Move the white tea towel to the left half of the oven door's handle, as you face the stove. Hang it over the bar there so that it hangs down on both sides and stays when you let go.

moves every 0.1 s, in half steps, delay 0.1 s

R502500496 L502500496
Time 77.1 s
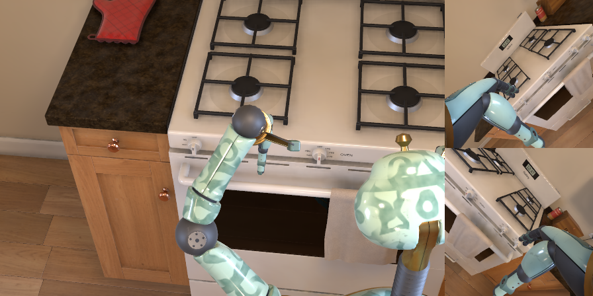C547 R596791493500600500515500599081t513490603i518589604m503590605e626743423 L506759488501600499486499401081t513510603i518411604m503411605e476752433

R502504496 L502504496
R501516497e499518506 L502516496e502516503
R501532497e499536506 L501532497e502532503
R502544499e499544506 L502544499e499542503
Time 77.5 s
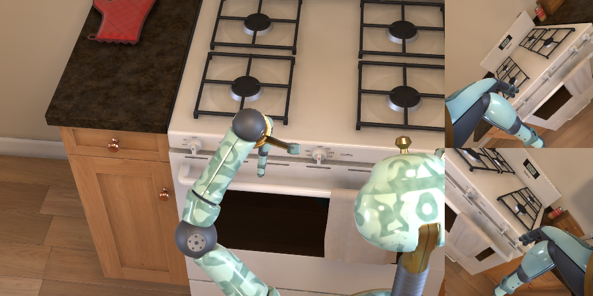C547 R596794493500600500515500599081t513490603i518589604m503590605e626744423 L506762488501600499486499401081t513510603i518411604m503411605e476753433

R503550498e499542506 L503550498e497546502
R502546496e498542504 L502544496e499542503
R501540497e498542504 L502538496e502540503
R502536496e499542506 L502536496e504538502
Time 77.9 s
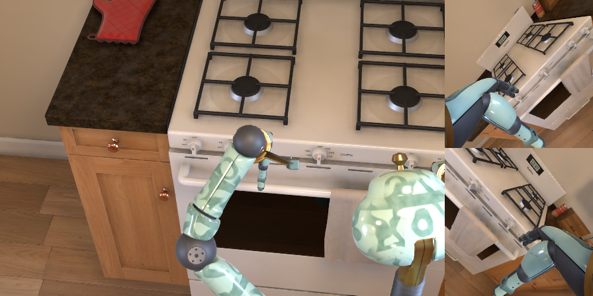C547 R596806493500600500514500599081t513490603i518589604m503590605e625755423 L506774488501600499486499401081t513510603i518411604m503411605e475765433

R502540496e500542504 L502540496e502540503
R501540497e499542506 L502540496e502540503
R501538497e499542506 L501538497e502538503
R501530497e499540503 L501528497e508534505
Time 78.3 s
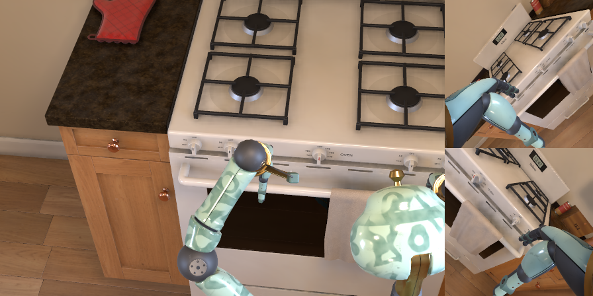C547 R596814493500600500514500599081t513490603i518589604m503590605e626764423 L506783488501600499486499401081t513510603i518411604m503411605e475774433

R502516496e499530503 L502514496e510522505
hold
hold
hold
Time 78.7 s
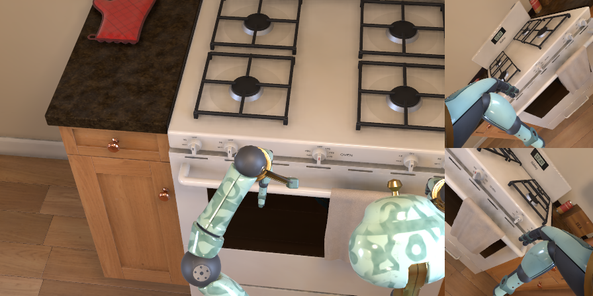C547 R596816493500600500515500599081t513490603i518589604m503590605e626768423 L507784488501600499486499401081t513510603i518411604m503411605e476777433

R502502499
L502502499t500499500i500501500m500501500
L504512502501498494500
L509526506502496487500i500501500m500502500
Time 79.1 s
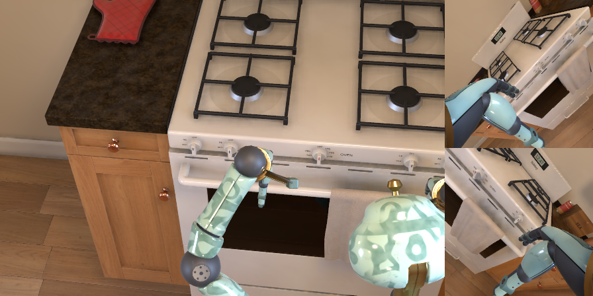C547 R596816493500600500514500599081t513490603i518589604m503590605e626768423 L507785488501600499486499401081t513510603i518412605m503411605e476777434

L515542512502494477500t500499500
L520558518502494468500t500498501i500502501m500503500
R501500497 L523572521503492463500
L526582524504490457500t500497501i500504501
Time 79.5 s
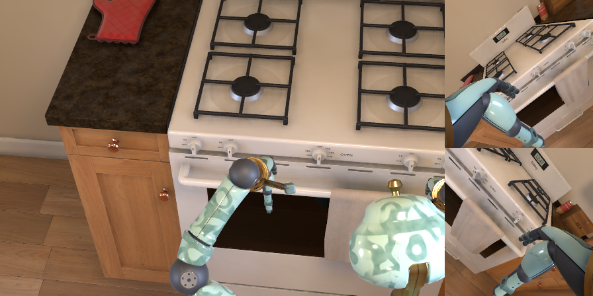C547 R596816493500600500514500599081t513490603i518589604m503590605e626768423 L510795492521598501491503400081t513508604i518413605m503413605e470784434

L527586525503490456500t500494501
L529586524503490456500t500499500i500499500m500501500
L530586526505488455500t500497500i500501500m500502500
L530586526505488455500t500488502i500509502m500505501
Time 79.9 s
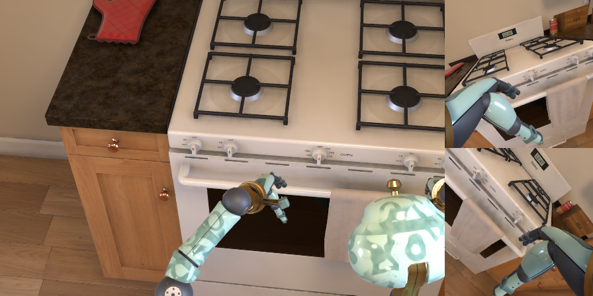C547 R596816493500600500515500599081t513490603i518589604m503590605e626768423 L518817499555583508503508400077t513504605i518415605m504415605e461801431

L529586524503490456500t500497500i500504500m500505500
L527586525503490456500t500495500i500502500m500502500
L525574522505490462500t500506499i500495499
L519556516504492472500t500502500i500499500m500501500
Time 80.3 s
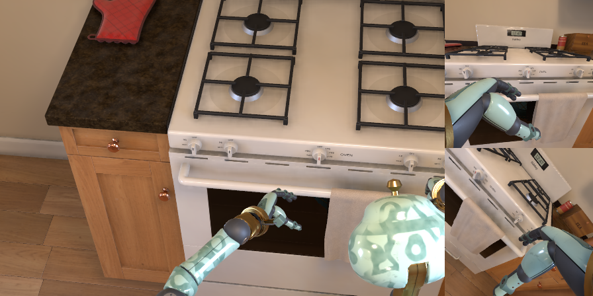C547 R596816493500600500515500599081t513490603i518589604m503590605e626768423 L524833505576563515513507401066t513498605i518420606m504419605e460808431

L516546511502494477500t500487501i500509501m500506500
L516544511501494478500t500498499i500503499m500504500
L515538509500496481500
L511532507502498485500t500505499i500499499
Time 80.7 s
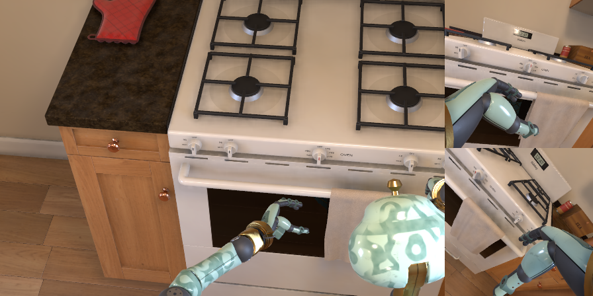C547 R596816493500600500515500599081t513490603i518589604m503590605e626768423 L528844508586547519519506402061t513496605i518423606m504423605e461814435

L512528504502498487500
L512528504501496486500i500501500
L511526507501496486500
L507528507502496487500
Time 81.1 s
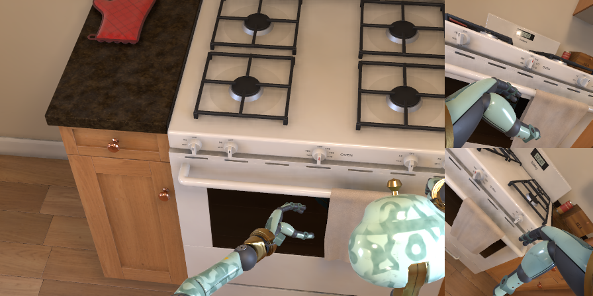C547 R596816493500600500515500599081t513490603i518589604m503590605e626768423 L531849510590538521521505402063t513498605i518423605m504423605e462822436

L509528506501494486500
L515542512501494478500
L519558516502492473500
L516556514502490473500
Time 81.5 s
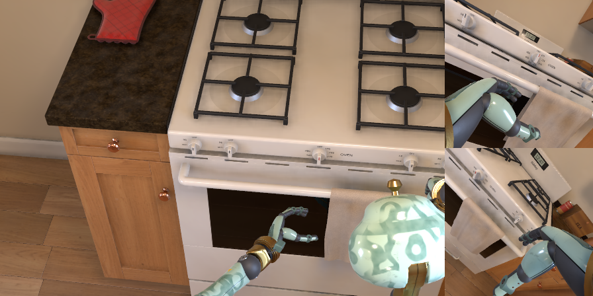C547 R596816493500600500515500599081t513490603i518589604m503590605e626768423 L534857513594525524524503403063t513498605i518423605m504423605e466837436

L512542509501492478500
L509524504501496490500
hold
L501500497500500500500
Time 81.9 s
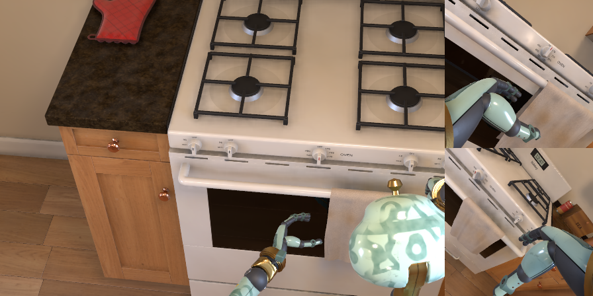C547 R596816493500600500515500599081t513490603i518589604m503590605e626768423 L536864515595513529529500404063t513498605i518423605m504423605e475851433

L501498497
L502498499
L506500513
L511500533
L520502548
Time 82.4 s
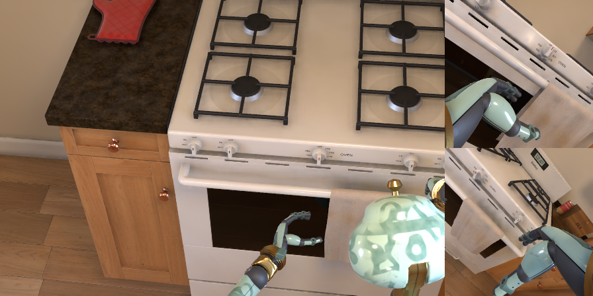C547 R596816493500600500515500599081t513490603i518589604m503590605e626768423 L537864519595512529529500404063t513498605i518423605m504423605e477851437

L528502558500500500500e539482563
L541500552e545482562
L551498541500500500500
L554498523
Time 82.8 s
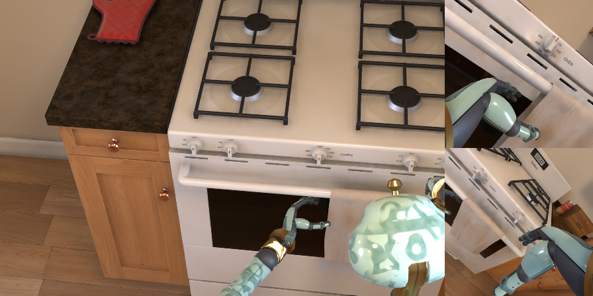C547 R596816493500600500515500599081t513490603i518589604m503590605e626768423 L544865530595512528529500404063t513498605i518423605m504423605e483848447

L551498506t500499500i500503500m500503500
L542498495t500490500i500512500m500512500
L531500493i500512500
L517500494t500491500i500512500m500512500
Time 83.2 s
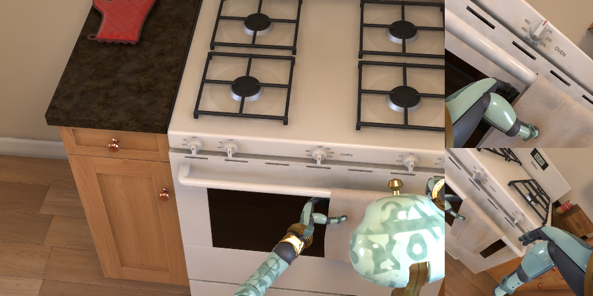C547 R597816493500600500515500599081t513490603i518589604m503590605e626768423 L554865532595512528528500404052t513494605i518430605m504430606e492850451

L507498496t500491500i500505500m500505500
Lt500500499i500501500m500501500
Lt500494499i500505499m500503499
Lt500498500i500503500m500503500
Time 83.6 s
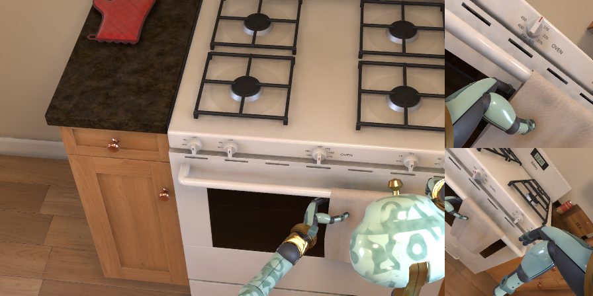C547 R596816493500600500515500599081t513490603i518589604m503590605e626768423 L556865532595512528528500404037t513486605i518437605m504437606e494851451

Lt500496500i500505500m500505500
Lt500496500i500504500m500505500
Lt500495500i500505500m500505500
Li500504500m500505500
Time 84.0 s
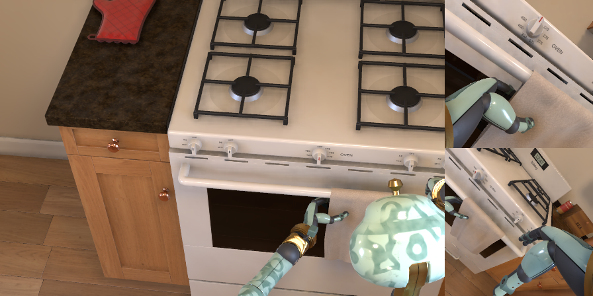C547 R596816493500600500515500599081t513490603i518589604m503590605e626768423 L556865532595512528528500404027t513482604i518443605m504442605e494851451

Lt500496500i500504500m500505500
Lt500495500i500505500m500505500
Lm500505500
Lt500495500i500505500m500505500
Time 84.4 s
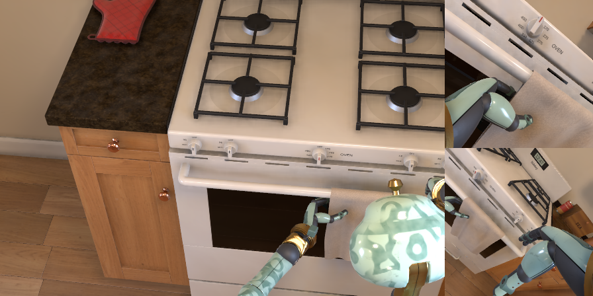C547 R596816493500600500515500599081t513490603i518589604m503590605e626768423 L556865532595512528528500404016t513477605i518448605m504448605e494851451

Lt499495500i500505500m500505500
Lt499495500i500505500m500505500
Lt500495500i500505500m500505500
Lt500495500i500505500m500505500
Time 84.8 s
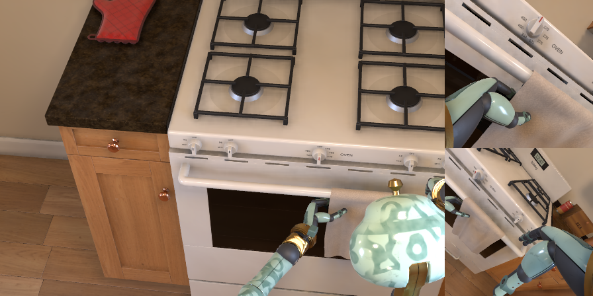C547 R596816493500600500515500599081t513490603i518589604m503590605e626768423 L556865532595512528528500404005t513471605i518454605m504454606e494851451

Lt500495500i500505500m500505500
Lt500494500i500506499m500506500
Lt500493499i500506498
Lt500492498m500503498
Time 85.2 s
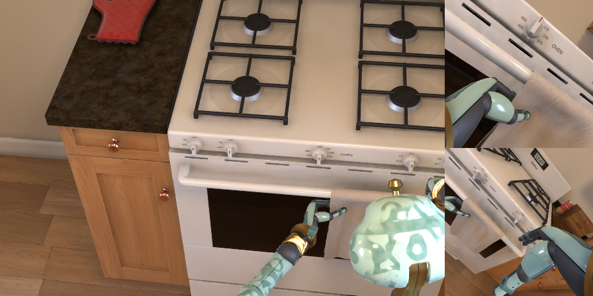C547 R596816493500600500515500599081t513490603i518589604m503590605e626768423 L556865532595512528528500404000t513469606i518457606m504459607e494851451

Lt502480492i498514494m500508495
Lt503468484i496522489m501512493
Lt505462478i496527485m502514492
hold
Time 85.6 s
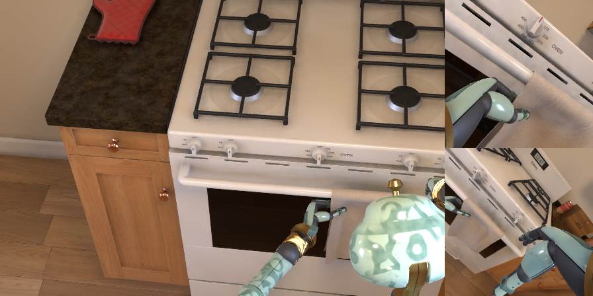C547 R596816493500600500515500599081t513490603i518589604m503590605e626768423 L556865532595512528528500404000t513468605i518458605m503461606e494851451

hold
hold
hold
L485500498500496500500
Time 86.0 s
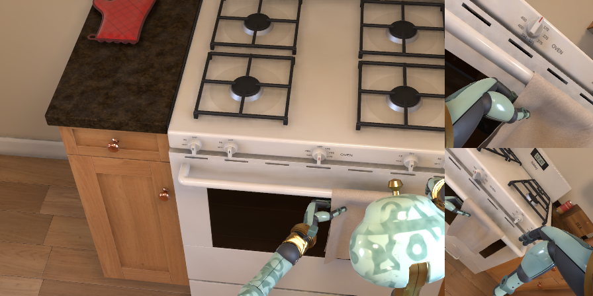C547 R596816493500600500515500599081t513490603i518589604m503590605e626768423 L556865532595512528528500404000t513468605i518459605m503461606e494851451

L465500500500494500500
L447500505501490502500
L429500506499486503500
L414500508498484504500
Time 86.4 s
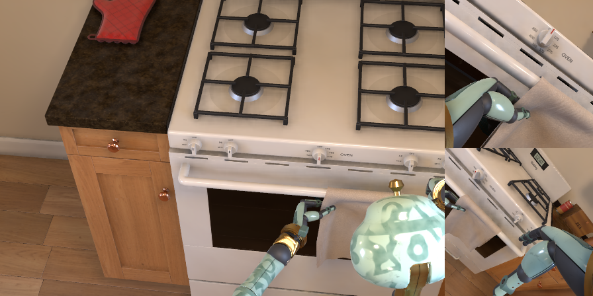C547 R597816493500600500515500599081t513490603i518589604m503590605e626768423 L547864533593513534534500406000t513468605i518459605m503461605e490851449

L403500510499482503500
L399500511499480503500
L400500510499480503500
L401500511499480503500
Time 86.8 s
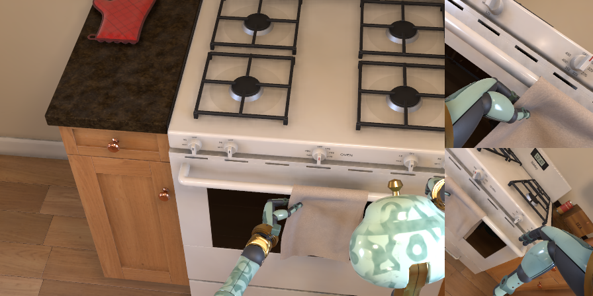C547 R596816493500600500514500599081t513490603i518589604m503590605e626768423 L523864537587515547548500412000t513468605i518459605m503462605e480847444

L401500511498480501500
L401500511498480501500
L403500510498480504500
L412500510498482504500
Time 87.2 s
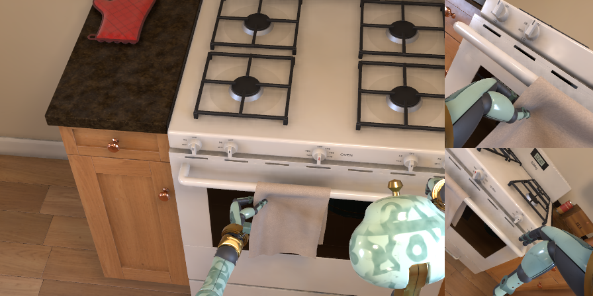C547 R596816493500600500515500599081t513490603i518589604m503590605e626768423 L503864539580517558559500419000t514468605i518459605m503462605e476843444

L427500507499484503500
L445500506499488503500
L463500504498492501500
L479500501
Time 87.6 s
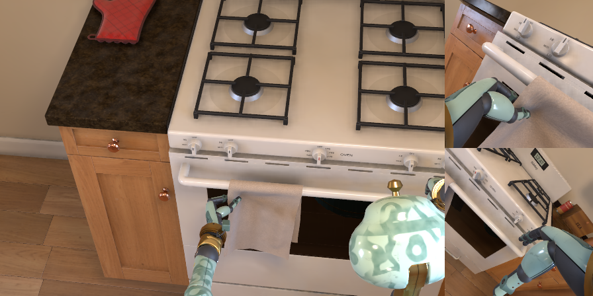C547 R596816493500600500515500599081t513490603i518589604m503590605e626768423 L488864542573519566567500426000t514468605i518459605m503462605e473838445

hold
hold
hold
hold
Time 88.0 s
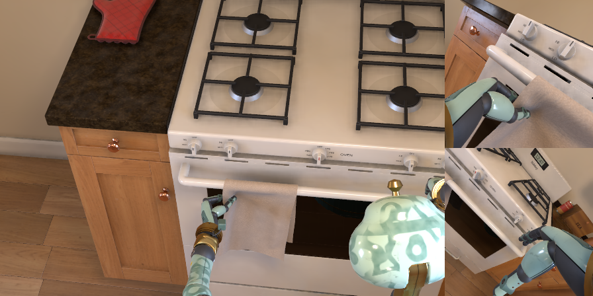C547 R596816493500600500515500599081t513490603i518589604m503590605e626768423 L486864542573519566567500426000t514468605i518459605m503463605e473838445

hold
hold
hold
hold
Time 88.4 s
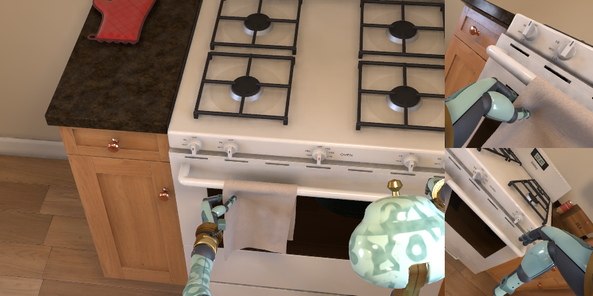C547 R596816493500600500515500599081t513490603i518589604m503590605e626768423 L486864542573519566567500426000t514468605i518459605m503463605e473838445

hold
hold
hold
hold
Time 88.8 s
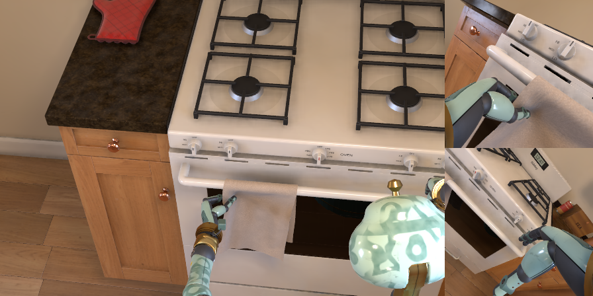C547 R596816493500600500515500599081t513490603i518589604m503590605e626768423 L486864542573519566567500426000t514467605i518459605m503463605e473838445

hold
Lt504462478
hold
hold
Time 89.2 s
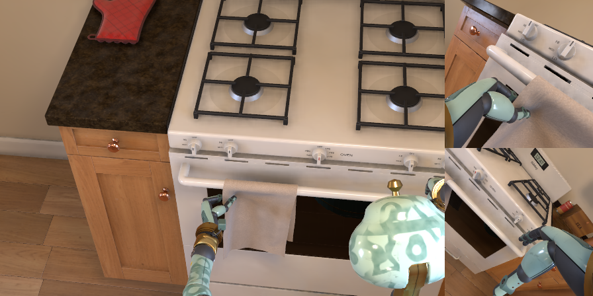C547 R596816493500600500515500599081t513490603i518589604m503590605e626768423 L486864542573519566567500426000t514467605i518458605m503463605e473838445

hold
hold
hold
hold
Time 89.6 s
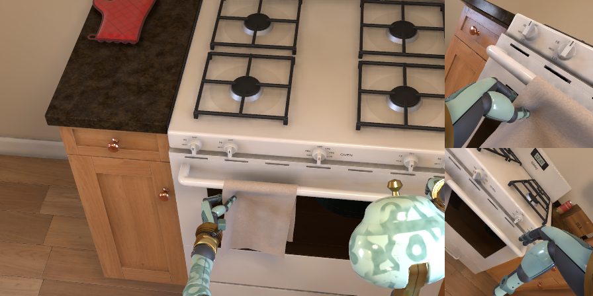C547 R596816493500600500515500599081t513490603i518589604m503590605e626768423 L486864542573519566567500426000t514467605i518458605m503463605e473838445

hold
hold
hold
hold
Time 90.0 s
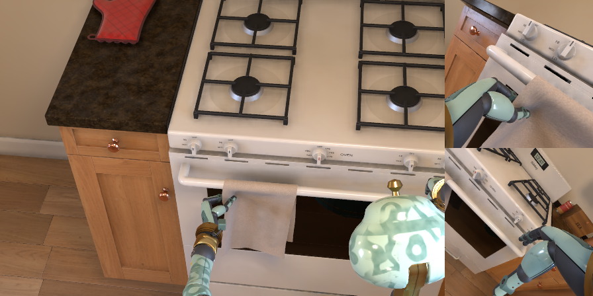C547 R596816493500600500515500599081t513490603i518589604m503590605e626768423 L486864542573519566567500426000t514467605i518458605m503463605e473838445

hold
hold
hold
hold
hold
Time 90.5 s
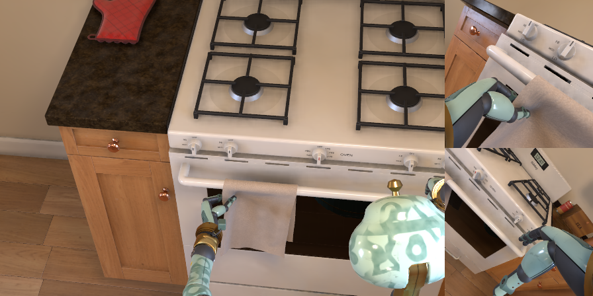C547 R596816493500600500515500599081t513490603i518589604m503590605e626768423 L486864542573519566567500426000t514467605i518458606m503463605e473838445

hold
hold
hold
hold
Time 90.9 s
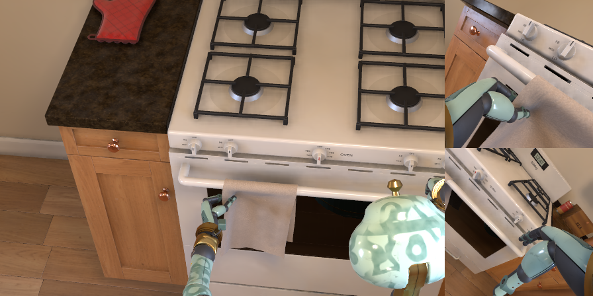C547 R596816493500600500515500599081t513490603i518589604m503590605e626768423 L486864542573519566567500426000t514467605i518458606m503463605e473838445

hold
hold
hold
hold
hold
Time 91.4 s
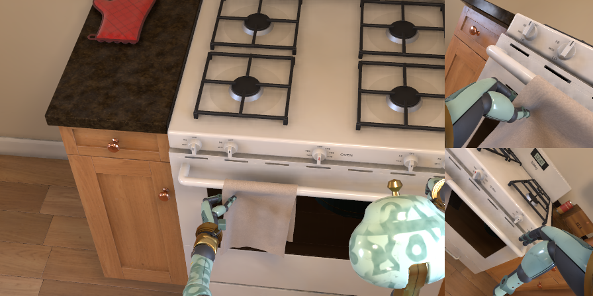C547 R596816493500600500515500599081t513490603i518589604m503590605e626768423 L486864542573519566567500426000t514467605i518458606m504463605e473838445

hold
hold
hold
hold
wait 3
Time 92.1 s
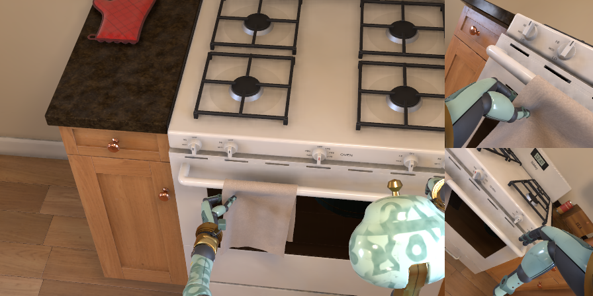C547 R596816493500600500515500599081t513490603i518589604m503590605e626768423 L486864542573519566567500426000t514467605i518458606m504463605e473838445

hold
hold
hold
hold
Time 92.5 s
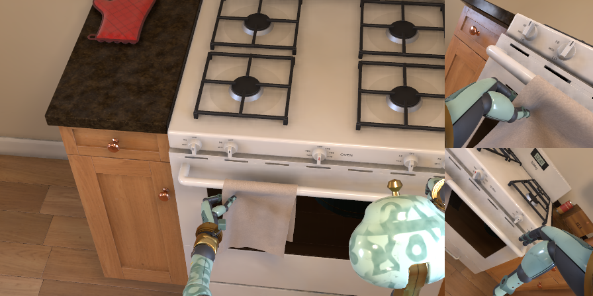C547 R596816493500600500515500599081t513490603i518589604m503590605e626768423 L486864542573519566567500426000t514467605i518458606m504463605e473838445

hold
hold
hold
hold
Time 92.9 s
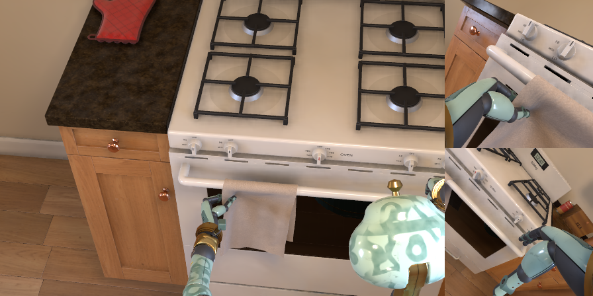C547 R596816493500600500515500599081t513490603i518589604m503590605e626768423 L486864542573519566567500426000t514467605i518458606m504463605e473838445

Lt504466481i496523487m501508494
Lt501484492i499506497m500495499
Lt499508499i499487501m500483501
Lt499519500i500480500m500476501
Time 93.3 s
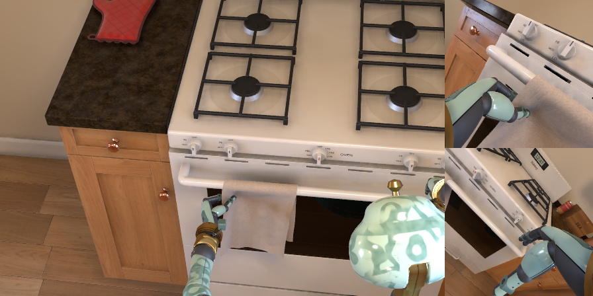C547 R596816493500600500515500599081t513490603i518589604m503590605e626768423 L486864542573519566567500426000t514466605i519457606m503462604e473838445

Lt499522500i499479499m500478501
Lt499515500i499487499
Lt500506500i499496500m500495500
Lt500501500
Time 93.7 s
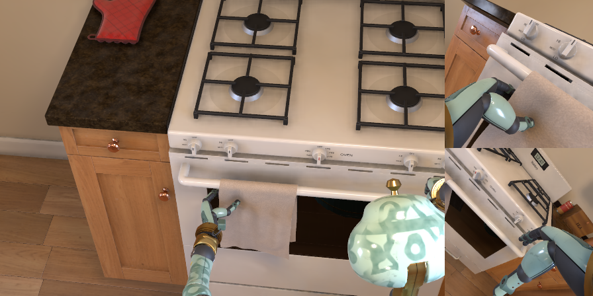C547 R596816493500600500514500599081t513490603i518589604m503590605e626768423 L486865542573519566567500426037t513485604i518436605m503436606e473838445

Li500501500
hold
L496498493t500506500i500494500m500494500
L481498488500498500500t500508500i500491500m500492500
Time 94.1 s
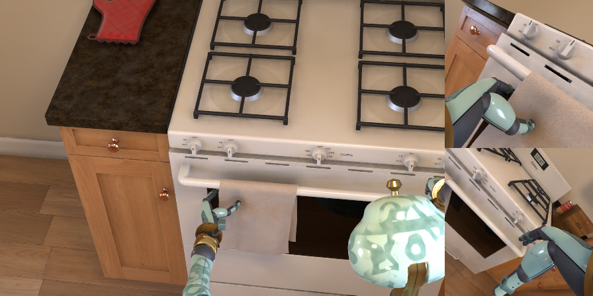C547 R596816493500600500515500599081t513490603i518589604m503590605e626768423 L486865542573519566567500426037t513486605i517436606m503436606e473838445

L466498476500494500500t500506500i500494500m500494500
L458498458501492502500t500508500i500492500m500492500
L460496438503492501500
L468492417502490499500t500511500i500489500m500489500e453484428
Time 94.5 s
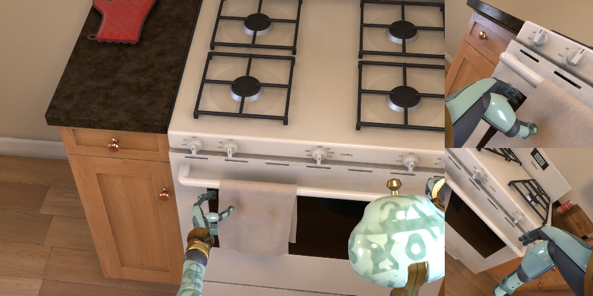C547 R596816493500600500515500599081t513490603i518589604m503590605e626768423 L478865536570519569571500429055t513494605i518427606m503427606e467837436

L479488409502490499500t500506500i500495500m500495500e454460432
L494490417500492500500t500510499i500492499m500490499e465442454
L501492429500492500500i500494499e477442474
L500494443500494500500t500508499i500492499m500492500
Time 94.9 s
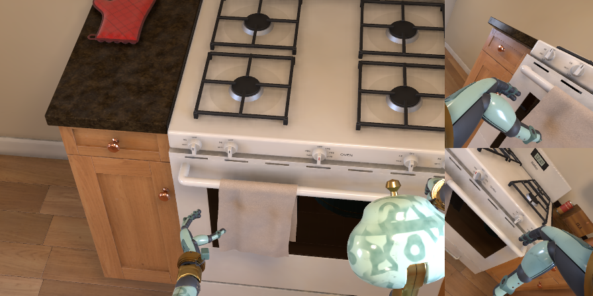C547 R596816492500600500514500599081t513490603i518589604m503590605e626768423 L473863520565518574575500434071t513503605i518419606m503419606e459828426

L501496460500496500500
L501498478500498500500
hold
hold
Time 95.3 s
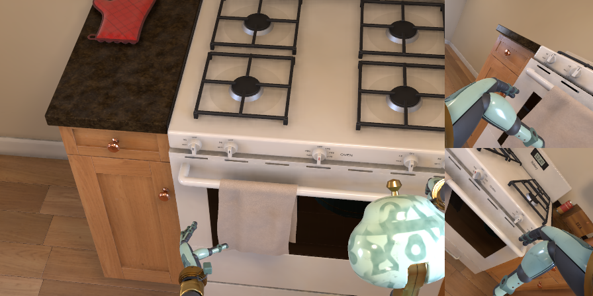C547 R596816493500600500515500599081t513490603i518589604m503590605e626768423 L473862511562519576578500437081t513510603i518412605m503411605e457820423

hold
hold
L502496496
L504496495
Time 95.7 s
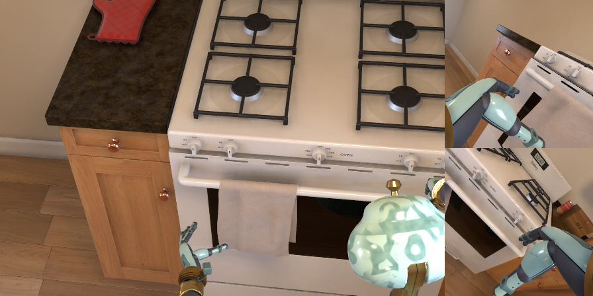C547 R596816493500600500515500599081t513490603i518589604m503590605e626768423 L473862511562519576577500437081t513510603i518413605m503411606e457820423

hold
hold
hold
hold
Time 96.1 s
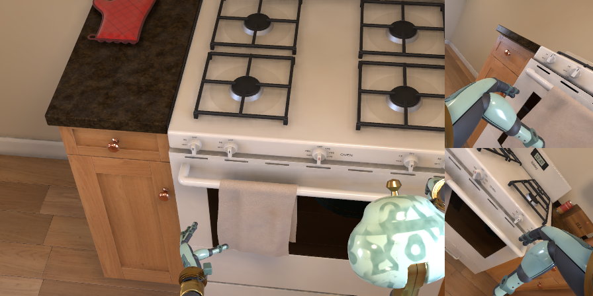C547 R596816493500600500515500599081t513490603i518589604m503590605e626768423 L473862511562519576577500437081t513510603i518413605m503411606e457820423

hold
hold
hold
hold
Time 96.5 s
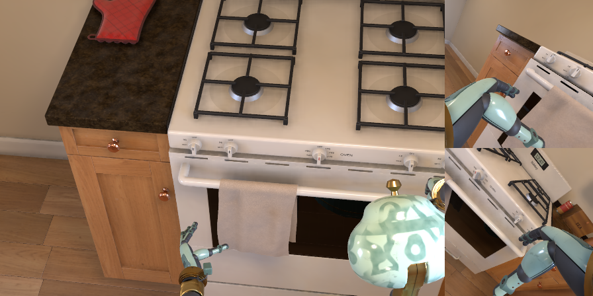C547 R596816493500600500515500599081t513490603i518589604m503590605e626768423 L473862511562519576577500437081t513510603i518413605m503411606e457820423

hold
